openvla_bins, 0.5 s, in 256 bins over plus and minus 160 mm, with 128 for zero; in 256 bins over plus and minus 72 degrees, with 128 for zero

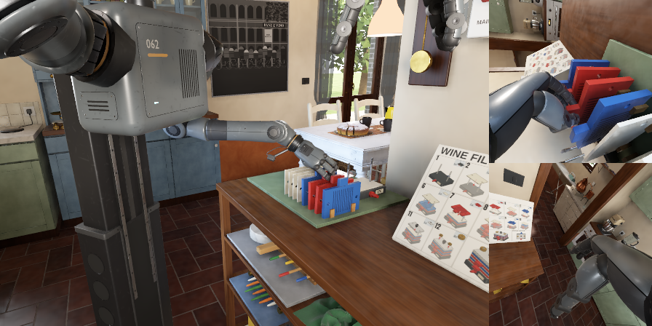R 172 -146 374, 3 95 30, 90 10 -42, 96, tips 17 -13 122, 29 106 123, 6 107 125, -18 107 121. L 279 39 1086, 66 57 50, -43 -26 86, 12, tips 17 -33 123, 25 -61 125, 6 -61 125, -14 -62 121. Base. Camera 499, -3 -95 -30

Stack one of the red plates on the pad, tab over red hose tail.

128 128 128 128 128 128 255 128 128 128 128 128 128 128 128 128 128 128 128 128 128 127 128 128 128 0 131 103 115 127 140 121 128 133 124 129 132 128 128 128 128
